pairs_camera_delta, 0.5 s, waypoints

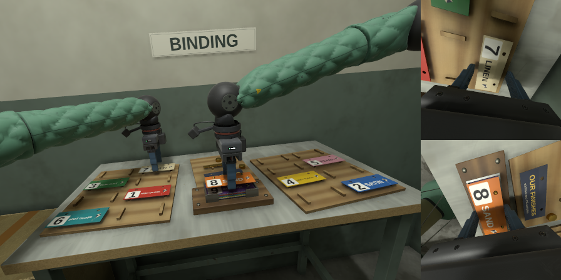R 51 104 538, 7 95 30, -12 -29 95, 55. L -200 87 743, 8 95 30, -8 -30 95, 69. Camera 331, -7 -95 -30

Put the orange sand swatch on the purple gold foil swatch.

R: position x=+1 y=+13 z=+4 grip=-3 | L: position x=+1 y=+13 z=+4
